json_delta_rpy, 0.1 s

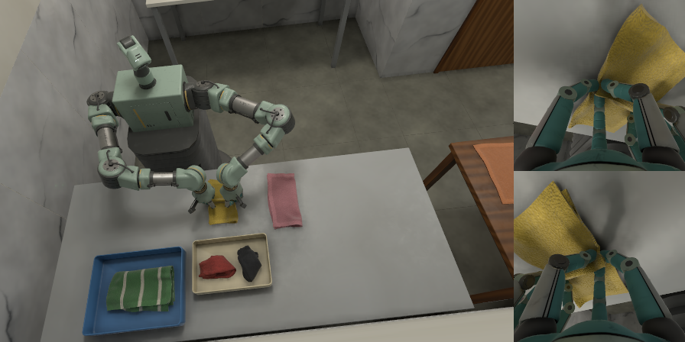R 416 180 819, 0 7 -100, -86 -50 -4, 5, tips 0 -13 146, 6 3 148, -10 6 145. L 418 281 817, 1 -7 -100, 87 -50 4, 7, tips 0 11 145, 6 -4 147, -13 -7 144. Base. Camera 946 406 2029, -48 0 -88, 9 99 -5

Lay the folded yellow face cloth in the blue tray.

{"right": {"position": {"x": 0.1, "y": 0.0, "z": 4.3}, "grip": 0.11}, "left": {"position": {"x": 0.0, "y": 0.2, "z": 5.3}, "grip": 0.08}}
